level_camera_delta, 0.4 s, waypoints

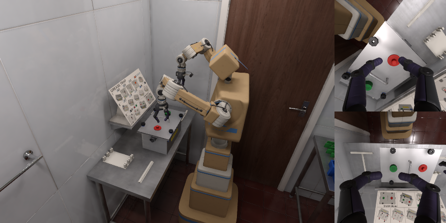R 104 742 1436, 0 100 0, -39 0 -92, 33, tips 0 -25 130, 0 24 130. L -35 873 1218, 0 100 1, -92 0 -39, 36, tips 0 27 146, 0 -25 147. Base. Camera 1173, 0 55 84, 100 0 0

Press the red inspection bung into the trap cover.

done
